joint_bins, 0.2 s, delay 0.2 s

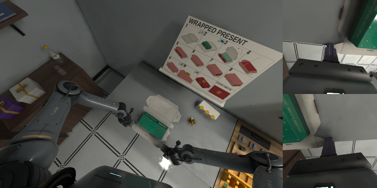R joints 49 48 -126 117 -20 -47 -28, 154 -187 13, 5 12 -99, -36 -92 -13, 0. L joints 63 30 -123 101 -41 -25 -48, 277 124 13, -5 -12 -99, -36 -92 13, 0. Torso joints 582. Base. Camera 216 13 891, 37 9 -92, 24 -97 0

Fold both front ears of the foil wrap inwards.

121 138 127 127 156 144 102 1 127 135 129 127 138 144 117 0 128 128 128 128
